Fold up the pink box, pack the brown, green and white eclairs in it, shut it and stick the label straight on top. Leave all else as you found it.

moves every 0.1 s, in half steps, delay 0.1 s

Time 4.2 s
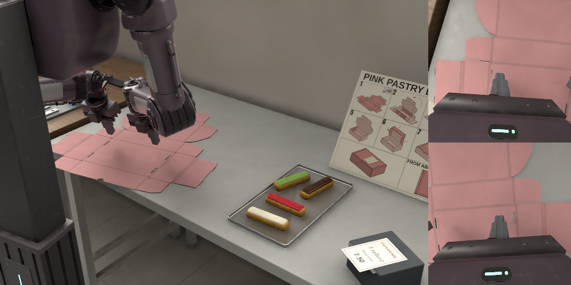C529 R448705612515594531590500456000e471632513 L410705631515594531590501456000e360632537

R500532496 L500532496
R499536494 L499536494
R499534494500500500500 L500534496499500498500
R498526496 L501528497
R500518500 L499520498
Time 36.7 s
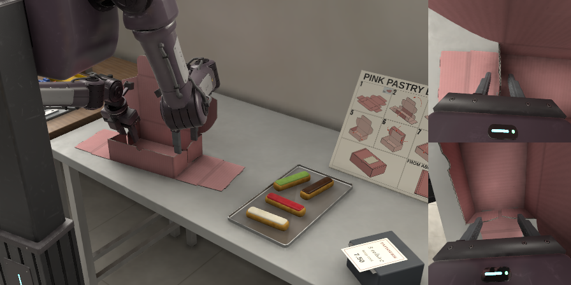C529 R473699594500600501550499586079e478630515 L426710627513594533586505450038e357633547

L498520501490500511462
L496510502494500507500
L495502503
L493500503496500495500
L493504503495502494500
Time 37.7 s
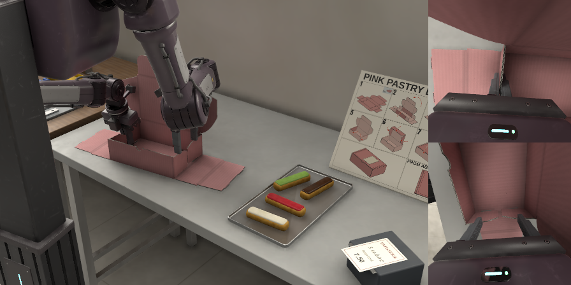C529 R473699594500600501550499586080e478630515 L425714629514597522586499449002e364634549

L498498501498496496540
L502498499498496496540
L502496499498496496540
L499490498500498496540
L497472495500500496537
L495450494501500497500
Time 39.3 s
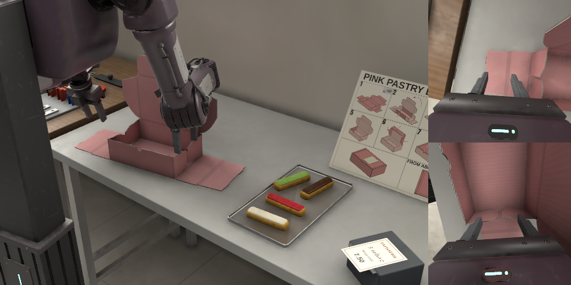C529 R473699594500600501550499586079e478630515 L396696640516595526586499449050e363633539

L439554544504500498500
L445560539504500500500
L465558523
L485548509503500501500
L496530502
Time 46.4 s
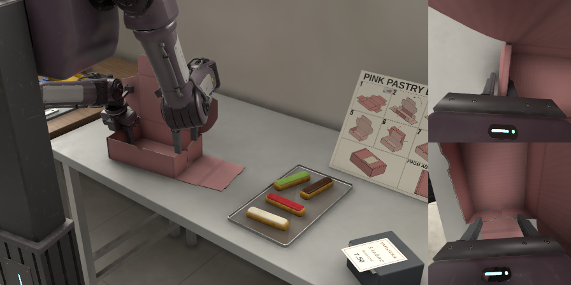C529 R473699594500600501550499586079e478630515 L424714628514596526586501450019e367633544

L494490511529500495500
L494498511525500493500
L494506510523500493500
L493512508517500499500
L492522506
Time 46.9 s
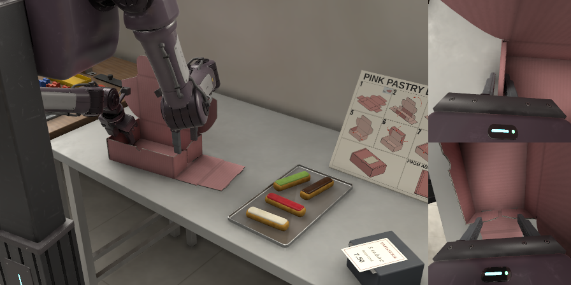C529 R473699594500600501550499586079e478630515 L424713630519588544586507450019e363632540

L493532503506500499500
L494538501505498496500
L496536500502498495500
L496536500503500496508
L497526499505500496500
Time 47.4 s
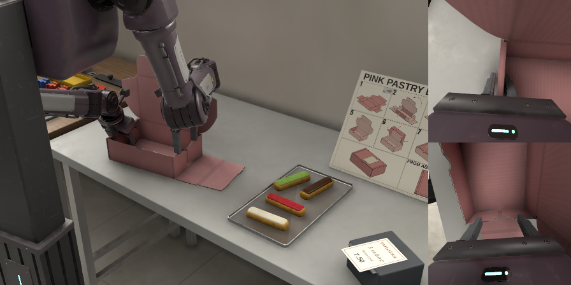C529 R473699594500600501550499586079e478630515 L424714630520588544586505450018e363632540

L499514498504500494500
L502510499
L500510500
hold
hold
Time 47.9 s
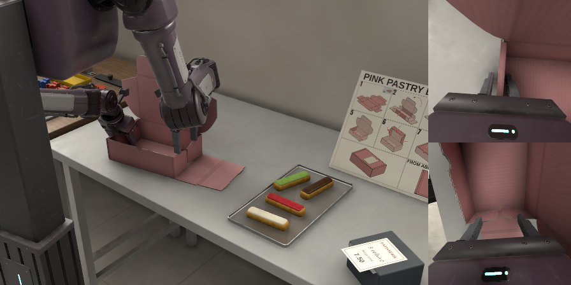C529 R473699594500600501550499586079e478630515 L425713630522587543586504450026e363633539

hold
hold
R496508495
R495496494e480506496
R507490488e471508485
R526484479500504500470e473510475
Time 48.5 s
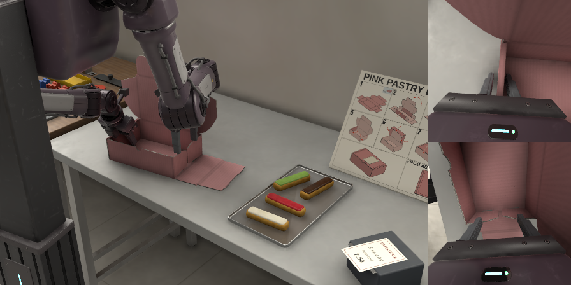C529 R472698593500600500550500586080e476631515 L425713630522587544586504450026e362633539

R545486468505524502500e475510452
R560492463512548503500e490508432
R568498461515564504500
R569500463517570503500
R567504464517572503500
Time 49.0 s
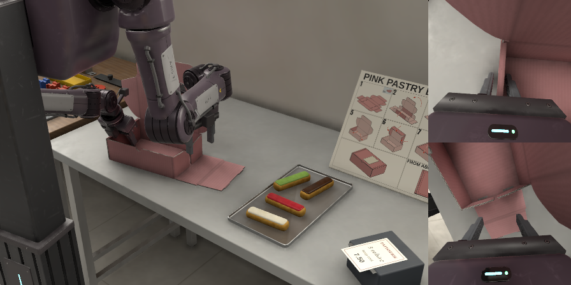C529 R487696584499600509579495561060e471633497 L425713630522587544586504450026e362632539

R566506467518572505500
R565512469518572505500
R564522472518570505500
R563532475517572503500
R558540477517570503500
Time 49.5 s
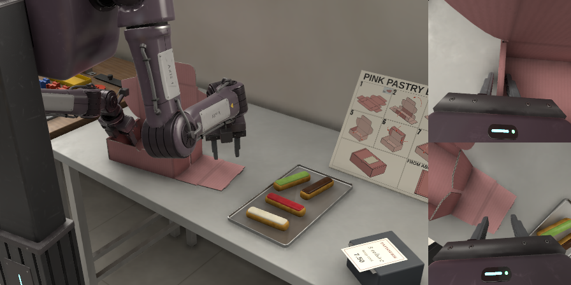C529 R504699576505597523600494502050e472631483 L425713630522587544586504450026e363632539

R551552481517566503500
R540558486512556503500
R521552492507532501500
R505540497
R497526499
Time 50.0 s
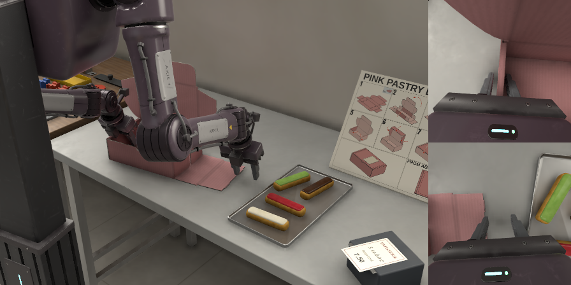C529 R517712571517594530587500450050e470630479 L425713630522587544586504450026e363632539

R495516503500500500500
R491508504
R484508508
R480508509
R476508511
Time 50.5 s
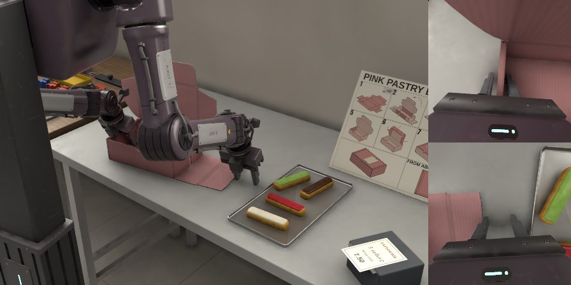C529 R517715571518594530586500449049e470630480 L425713630522587544586504450026e363632539

R476508511
R478508510
hold
hold
R484506508
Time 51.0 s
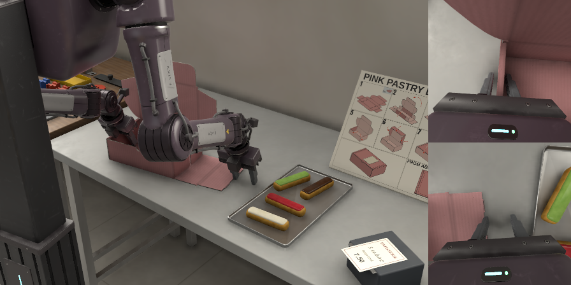C529 R516715571518594529586500449049e470630480 L425713630522587544586504450026e363632539

R484504508
R484500508
R485496509
R483486510
R482476509
R479468508
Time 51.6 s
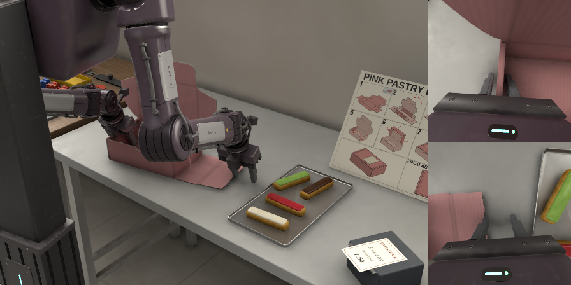C529 R515713572518594529586499449049e470630479 L425713630522587544586504450026e362632539

R476464509
R475462512
R473464513
R476478511
hold
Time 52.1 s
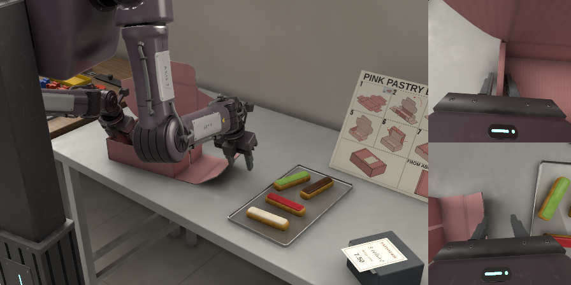C529 R512704574518594529586500449049e468630478 L425713630522587544586504450026e362632539

R488500503
hold
R488498503
R478490515500496500500
R468482526
R455486532501496502500
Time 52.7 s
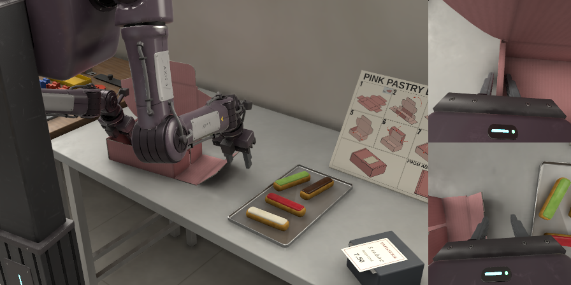C529 R511703575518594530586500450049e468630478 L425713630522587544586504450026e363632539

R447500534
R449514528
R454516524
R455492521504498498500
R454462524509500496500
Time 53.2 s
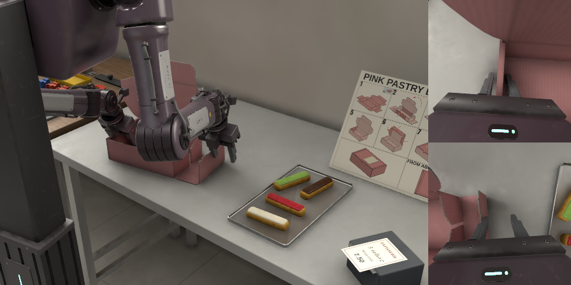C529 R500703582517594530587500451050e469631481 L425713630522587544586504450026e363632539

R445454528510500493500
R435460535510498493500
R428476539509498496500
R426492539509500496500
R430508535509500496500
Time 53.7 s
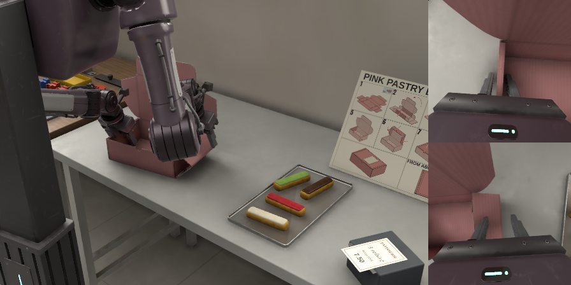C529 R483694592522589539587500451050e477630483 L425713630522587544586504450026e363632539

R441522530509500496488
R464538517502498499500
R488550503495498503500
R503554505485500505500
R508552512478500504500
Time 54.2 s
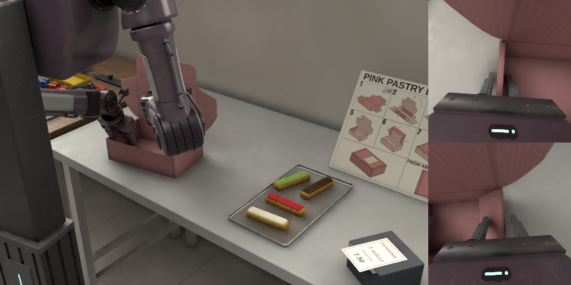C529 R473703597523588541587500451038e474632491 L425713630522587544586504450026e363632539

R507546514475500503500
R507540510475502503500
R504532505479502503500
R503522501485500501462
R505510497491500500500
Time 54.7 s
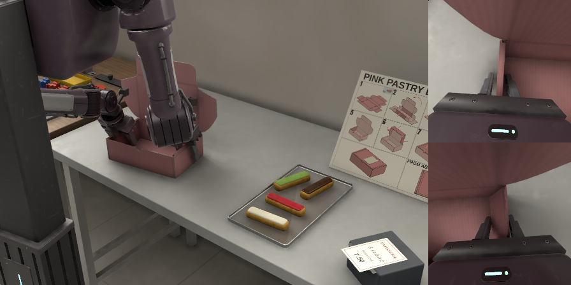C529 R475713600520595522587493451038e470633502 L425713630522587544586504450026e363632539

R508504494
R510500493503502505500
R512500492506502508500
R513498494507502510500
R507500497506502508500
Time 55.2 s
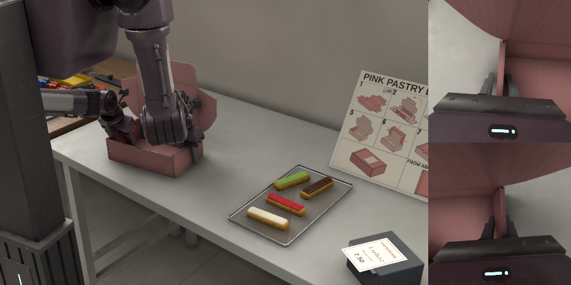C529 R476714599514597521588498452017e467633502 L425713630522587544586504450026e363632539

hold
R504498498
hold
hold
hold
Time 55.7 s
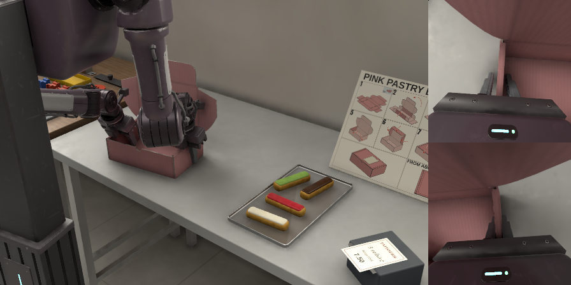C529 R476714599513597523587500451009e467634500 L425713630522587544586504450026e362632539

hold
hold
hold
hold
R500496500503498505510
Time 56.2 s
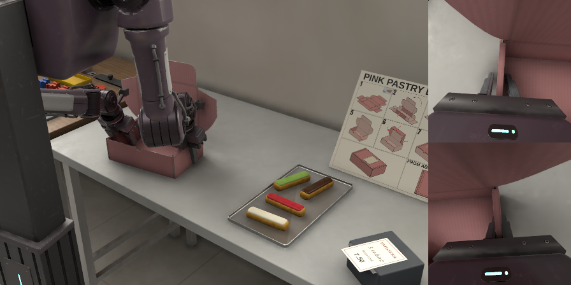C529 R477714599513597522587500450008e467634501 L425713630522587544586504450026e363632539

hold
hold
hold
hold
R500498500
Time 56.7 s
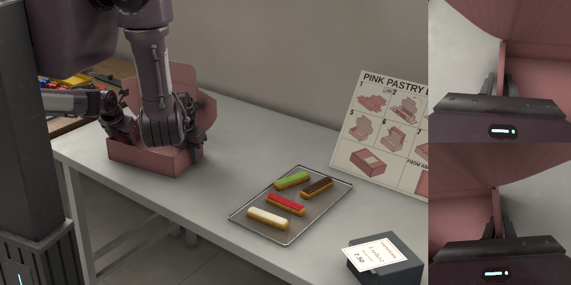C529 R477714599512597523587501451019e467634500 L425713630522587544586504450026e362632539

hold
R506498499506500490500
R513496499510500480500
R514494498516500477500
R515494499518500478500
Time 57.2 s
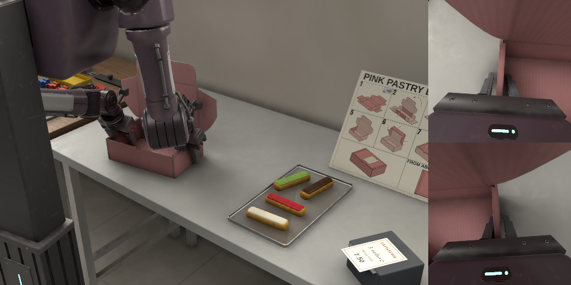C529 R478714599521593530587496452019e471633497 L425713630522587544586504450026e363632539

R514500498517500481500
R514508498515500484500
R511518495510500489500
R510528493505500491500
R507536492502500495500
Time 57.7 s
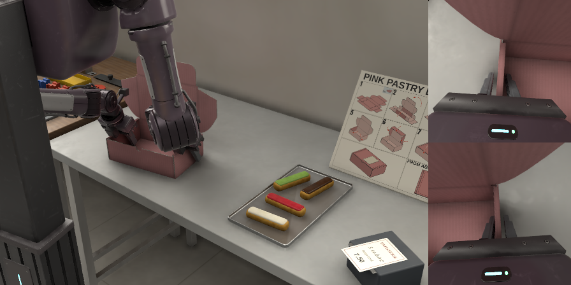C529 R478713600529587540587493452019e474632496 L425713630522587544586504450026e363632539

R504542494504502498500
R504540494504502500500
R502502504500500500500 L502502504500500500500
R504502503
hold
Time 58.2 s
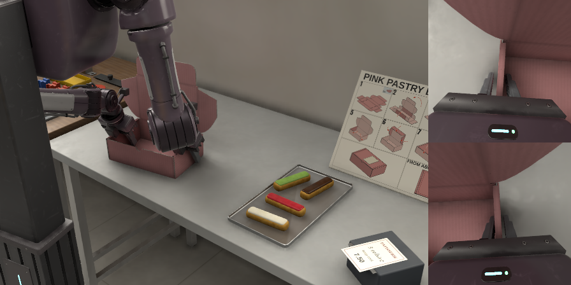C529 R478713600526589538587495452018e473633496 L425713630521588543587504450026e363633539

hold
hold
R499506498504500498508
R497510495506500499500
R496516491508502498500
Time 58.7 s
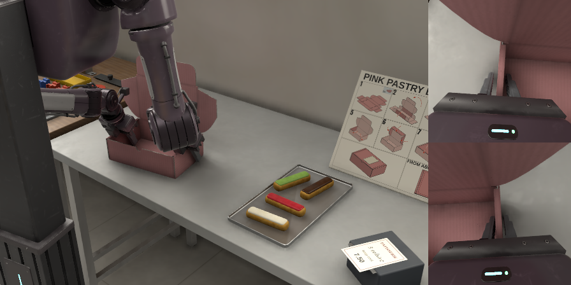C529 R478713601527588540587495452018e473633496 L425713630521587544587504450026e363633539

R494518487
hold
hold
hold
hold
hold
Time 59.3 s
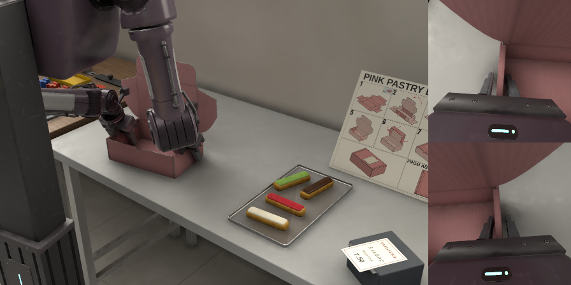C529 R478713601527587541587496450026e473633496 L425713630521587544587504450026e363633539

R492486484504502498520 L496482495502500499520
R491452476502506499500 L494458492
R495412471503514501500 L491434486
R504398461498520505500 L486424480499498498500
R543426451494522507500 L478424482
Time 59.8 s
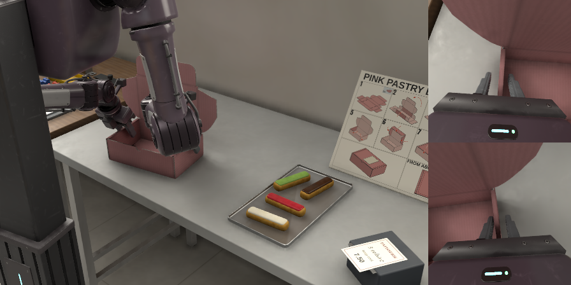C529 R478698594528588537582498443035e475632488 L423701628522587544587503451046e358631534

R585464447493520508500 L467430491499498498500
R610490446493520508500 L452442505
R612502447494522507500 L437456516
R612506447493522508500 L430468524499498498500
R612506447493522508500 L425474529
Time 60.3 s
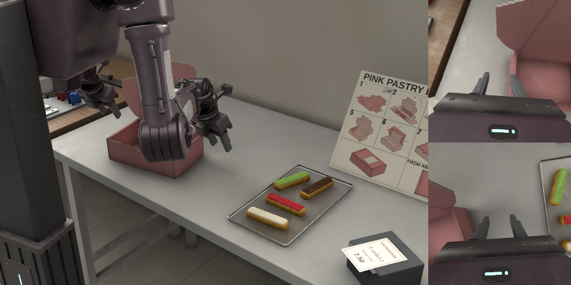C529 R502694581527592527570500429046e470630479 L411687629522587544587502452046e353629529

R611506445493522508500 L426476530499498498500
R614506446493522508500 L425476529e529498495
R614506446493522508500 L426474530500498500500e518502509
R609504449494520507500 L430478529500498500500e514508520
R589502458495516504500 L442482523e518508520
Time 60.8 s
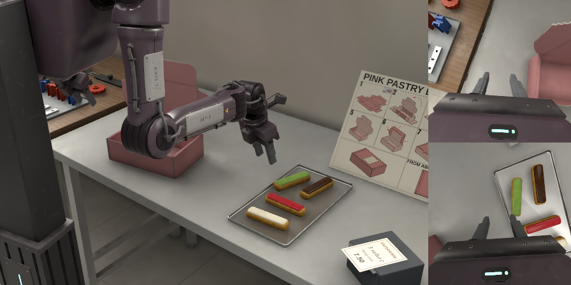C529 R533696566524596515555500416046e461632488 L391680638522587544588501453046e359628526

R562502468497510504500 L458486513e516506519
R534500482498506501500 L477492507e506504513
Le499504507
hold
hold
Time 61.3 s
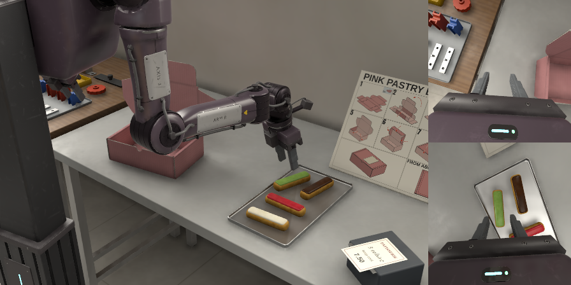C529 R544696561522597512549500413046e464633495 L383678641522587544589501454046e362630529

R499498498
hold
hold
L497500499
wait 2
L499500498
hold
R506518504500500500497
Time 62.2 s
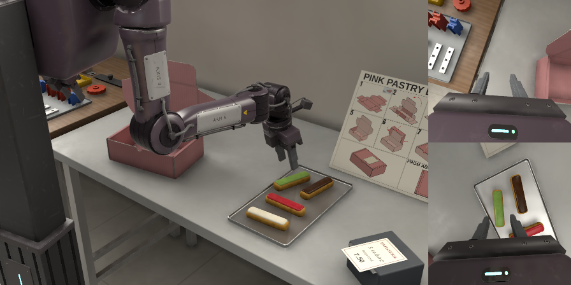C529 R544696561522597512549499413046e464633495 L383678641522587544589501454046e362630529

R518554514500500500496
R521572517
R517566512
R511548506
R505530502
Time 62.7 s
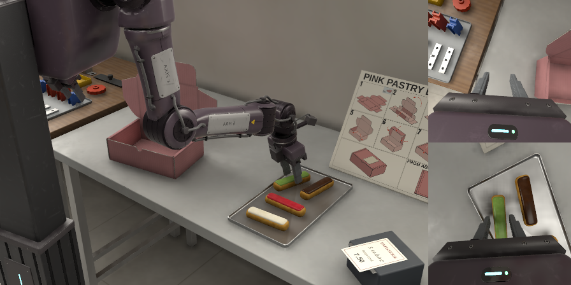C529 R549711564522597511549499413042e471633499 L383678641522587543589501454046e362630529

R500514500
R499504498502500499503
hold
R497500499500500500500
R497500499500500500497
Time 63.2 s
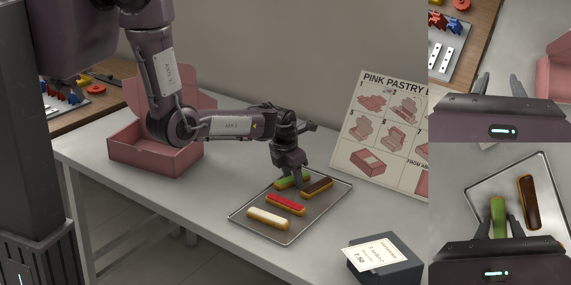C529 R549714564522597512549500413042e472633501 L383678641522587544589501454046e362630529

hold
R499496498500500500497
hold
hold
R497500499500500500497
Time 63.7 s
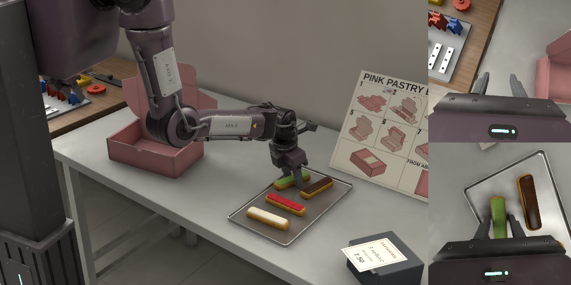C529 R550714564522597512549500413042e472633501 L383678641522587544589501454046e362630529

hold
hold
R499498498500500500496
hold
R499498498500500500497
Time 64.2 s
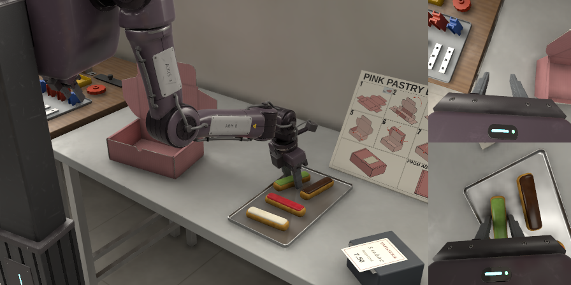C529 R549714564522597512549500413038e472633501 L383678641522587544589501454046e362630529

hold
R500498500500500500497
hold
R497498499500500500497
hold
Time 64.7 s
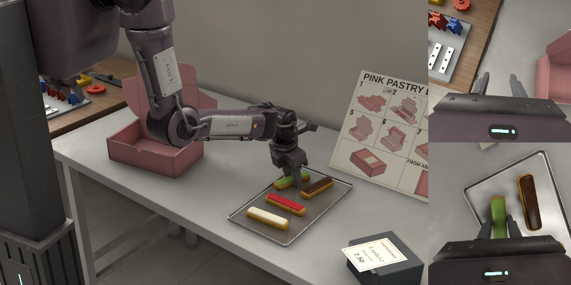C529 R550714564522597512549500413030e472633501 L383678641522587544589501454046e362630529

hold
R499498498500500500497
hold
hold
hold
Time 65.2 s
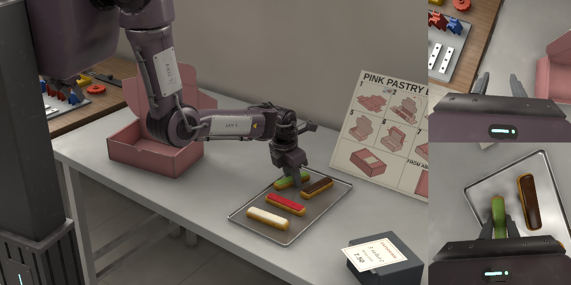C529 R549714564522597512549500413027e472633501 L383678641522587544589501454046e362630529

hold
hold
hold
R497496499
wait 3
R494468501502496499500
R485436505502492499500
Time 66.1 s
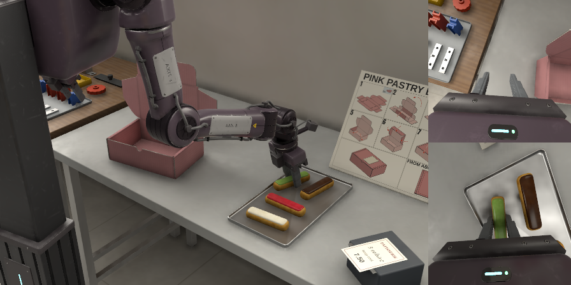C529 R549714564522597512549500413027e472633501 L383678641522587544589501454046e362630529

R456424514500490500500
R423430525500488500500
R401452533500486500500
R389474541500484500500
R387486542500484500500
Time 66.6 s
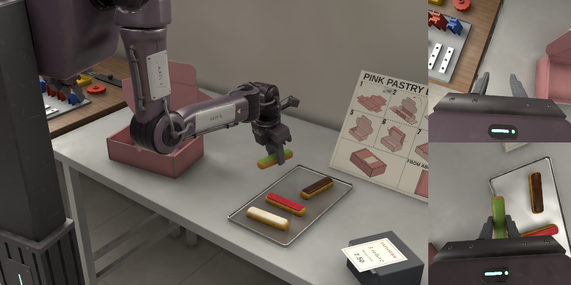C529 R535697570521597515557500418027e464633494 L383678641522587544589501454046e362630529

R387488542500486500500
R386488540500486500500
R386488540500484500500
R387488542500484500500
R387488547500486500500
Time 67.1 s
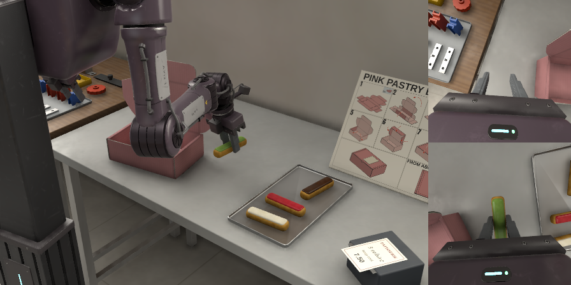C529 R503694582519597517569499427027e466632487 L383678641522587544589501454046e362630529

R389492550501486502500
R390494552501484502500
R390496554500484500500
R391496556500484500500
R391498556501484502500
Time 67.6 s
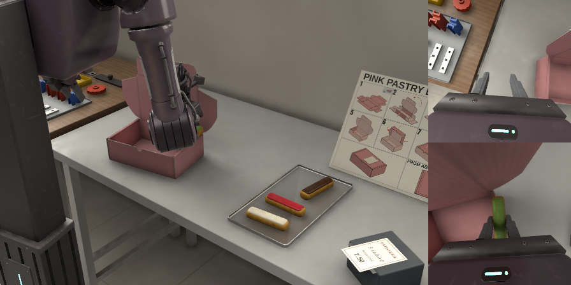C529 R470692598517597520579499439027e473633500 L383678641522587543589501454046e362630529

R391498556501486502500
R391496556501486502500
R397496553501486502500
R417498544500490500500
R441498530
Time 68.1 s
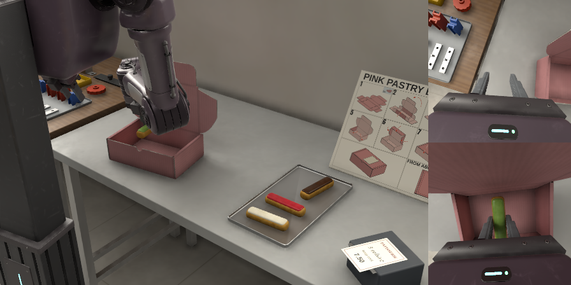C529 R444692613513597522586499449027e466632516 L383678641522587543589501454046e362630529

R468496513
hold
R503498496
hold
hold
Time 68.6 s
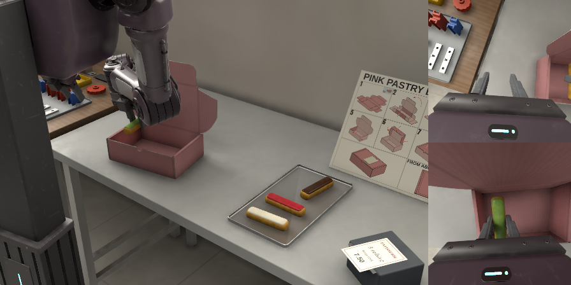C529 R436692617513597522587499450027e462630522 L383678641522587543589501453046e362630529

hold
hold
hold
R503498496
hold
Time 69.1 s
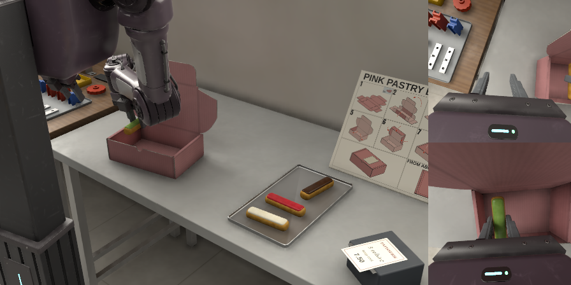C529 R436692617513597522587499450027e462630522 L383678641522587543589501454046e362630529

hold
hold
hold
Re510498502
hold
R504508498e510498502
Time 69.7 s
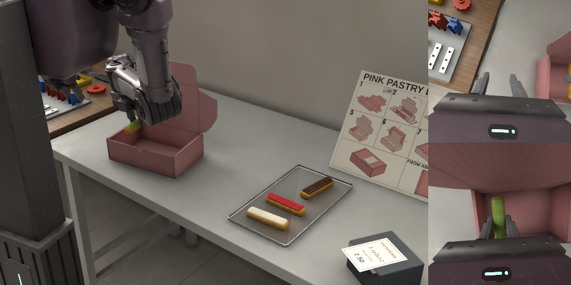C529 R436692617513597522587499450027e464630522 L383678641522587543589501454046e362630529

R508532498
R510552498500502500500
R505566497
R501566497
R501558497
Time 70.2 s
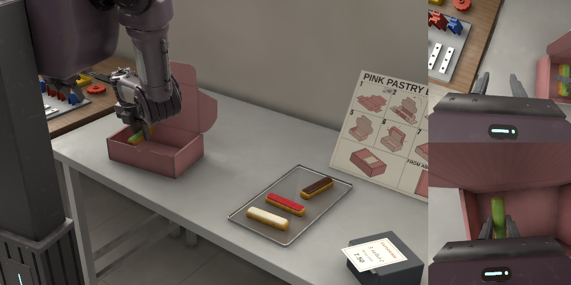C529 R437707617514597521586499450027e462630524 L383678641522587543589501454046e362630529

R499540498
R501518497e505496511
R501502497e517498508
R503500496501500502517e514498507
R501506497
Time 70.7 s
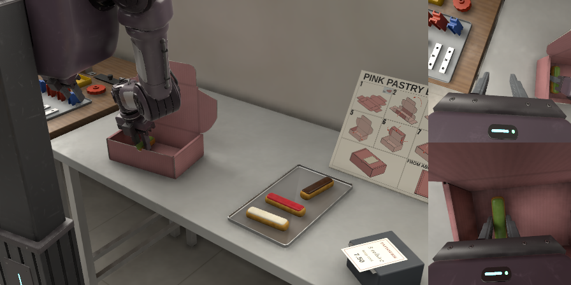C529 R437713617513597522586499450027e463629526 L383678641522587543589501454046e362630529

R499508498500500500500
R499504498
hold
hold
hold
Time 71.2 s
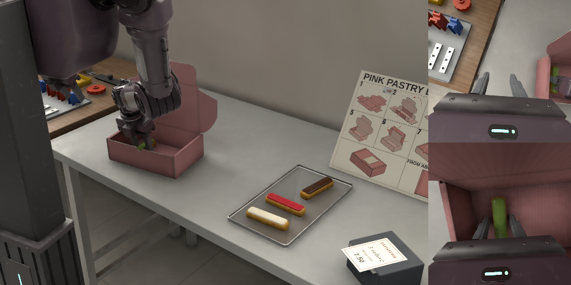C529 R437714617513597522586499450044e462628527 L383678641522587543589501454046e362630529

hold
hold
R500468496500500500503
R502436495
R514412491502504499500
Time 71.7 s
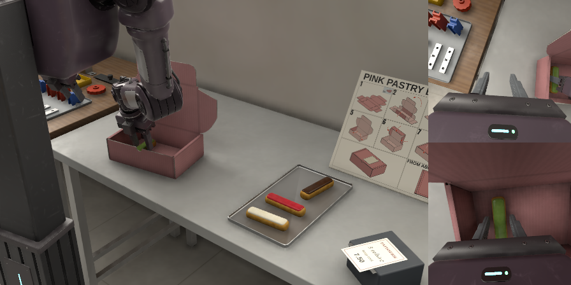C529 R437707617513597522586499450044e464629525 L383678641522587543589501454046e362630529

R532408483502508499500
R563434466502508499503
R592468448501508497503
R607490441501510497503
R609496440502510499503
